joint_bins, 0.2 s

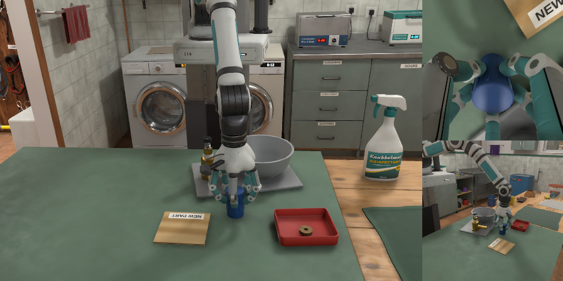R joints -18 64 72 0 44 -167, 673 200 54, 0 0 -100, -100 -8 0, 38, tips 0 -27 146, 26 -8 146, 16 23 146, -16 22 146, -26 -8 146. Torso joints 844. Base. Camera 1451 334 568, -89 -22 -41, -22 98 -4

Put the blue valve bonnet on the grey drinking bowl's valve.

128 120 134 128 130 128 37 128 130 126 125 130 126 126 126 126 130 126 126 131 129 126 128 128 128 128
